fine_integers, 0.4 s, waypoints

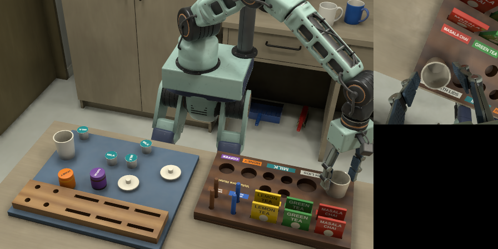R 384 486 81, 1 0 -100, 64 -77 0, 74. Base. Camera 1372 365 965, -76 -23 -61, -29 96 0
38449,48634,8136,-29538,-10631,-104,7411,0,0,0

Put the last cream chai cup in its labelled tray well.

38497,48124,10297,-29539,-10631,-97,7414,2,0,0
